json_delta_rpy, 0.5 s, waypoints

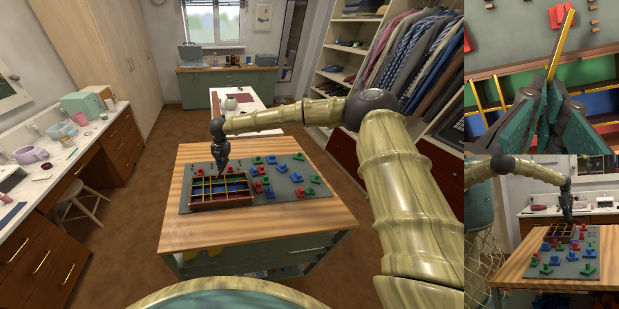R 734 114 145, 4 0 -100, -27 -96 -1, 4. Base. Camera 135 8 720, 77 7 -64, 9 -100 0

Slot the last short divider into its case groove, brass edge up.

{"arm": {"position": {"x": -48.1, "y": -68.5, "z": -28.1}, "rotation": {"roll": -0.8, "pitch": -1.4, "yaw": 27.7}, "grip": 0.00}, "base": {"forward": 0.0, "left": -0.1, "turn_left": 0.0}}
